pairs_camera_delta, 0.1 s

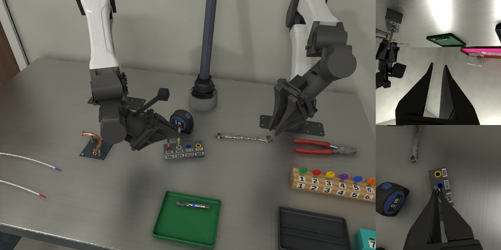R -31 21 810, 74 45 49, 11 65 -76, 7. L 218 11 746, -73 68 6, 48 58 -66, 18. Camera 621, 0 -77 -64

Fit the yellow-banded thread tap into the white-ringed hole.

R: position x=+1 y=+1 z=+1 rotation rx=+0.1 ry=+0.0 rz=-0.6 grip=-7 | L: position x=+0 y=+0 z=+0
